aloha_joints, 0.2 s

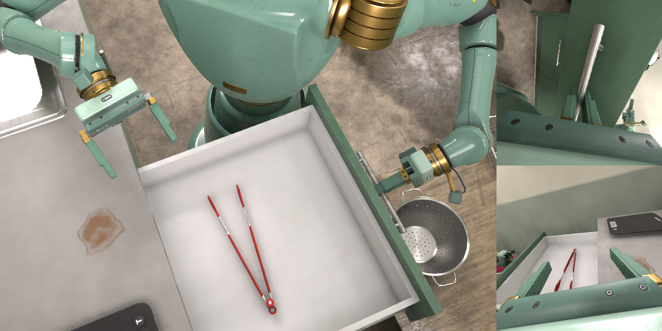R joints 60 51 -51 141 -147 50 14, 457 -42 242, 51 81 -29, 85 -53 2, 110. L joints -54 35 43 120 -71 63 -19, 275 381 33, 63 -64 -43, 31 -30 90, 12. Torso joints 226. Camera 704 263 966, -37 -16 -91, -38 92 0
[-0.941, 0.606, 0.754, 2.102, -1.245, 1.102, -0.331, 0.11, 1.049, 0.892, -0.891, 2.462, -2.560, 0.871, 0.246, 1.00, 0.226]

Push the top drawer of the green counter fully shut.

[-0.869, 0.655, 0.658, 2.168, -1.309, 0.951, -0.159, 0.00, 1.052, 0.890, -0.892, 2.458, -2.558, 0.873, 0.244, 1.00, 0.226]
